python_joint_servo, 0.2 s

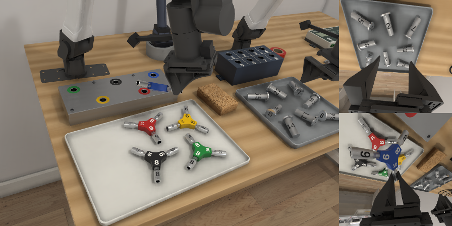R joints 30 15 87 64 81 -17, 367 -111 120, 13 25 -96, -75 66 7, 13. L joints 1 25 77 78 90 -1, 397 296 110, 0 0 -100, 3 100 0, 75. Camera 853 -373 500, -68 36 -64, 38 92 11
right.servo_j([0.517, 0.268, 1.511, 1.117, 1.420, -0.301])
right.gripper.move(0.013)
left.servo_j([0.012, 0.428, 1.350, 1.368, 1.568, -0.018])
left.gripper.move(0.075)

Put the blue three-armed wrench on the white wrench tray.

right.servo_j([0.389, 0.352, 1.440, 1.155, 1.315, -0.316])
right.gripper.move(0.003)
